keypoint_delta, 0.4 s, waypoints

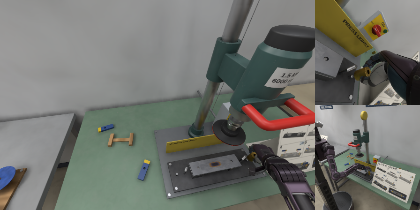R 446 574 260, 27 95 18, 13 -22 97, 23, tips 12 21 104, 20 55 105, 6 58 105, -9 35 47, -18 35 43. Base. Camera 668, 0 69 72, 100 0 0

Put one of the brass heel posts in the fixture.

R506520508502497514498503486t502518495i499492498m499491497r501499500l501499500 B500500500
